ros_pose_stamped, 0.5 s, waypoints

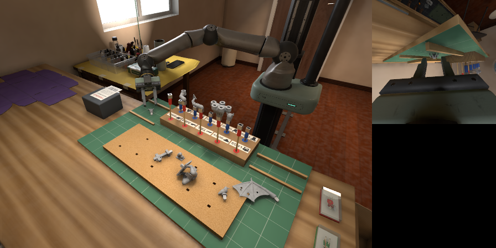R 599 -402 39, 60 60 -53, -71 71 0, 37. Base. Camera 1122 138 491, -66 -44 -61, -56 83 0
pose: {position: {x: 0.5989, y: -0.4020, z: 0.0386}, orientation: {x: -0.336, y: 0.808, z: 0.184, w: 0.448}}
gripper: {position: 0.0366}
base: {forward: 0.0000, left: 0.0000, turn_left: 0.000}

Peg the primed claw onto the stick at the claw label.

pose: {position: {x: 0.6114, y: -0.3893, z: 0.0272}, orientation: {x: -0.331, y: 0.814, z: 0.188, w: 0.439}}
base: {forward: -0.0001, left: 0.0000, turn_left: 0.000}
